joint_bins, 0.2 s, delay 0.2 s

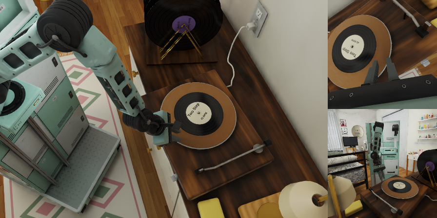R joints -26 46 -18 111 -62 -26 -121, 788 53 137, 49 34 -80, 45 -89 -10, 21. Torso joints 920. Camera 900 -367 1090, -18 46 -87, 91 41 2

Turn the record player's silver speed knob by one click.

157 142 138 127 120 90 144 42 128
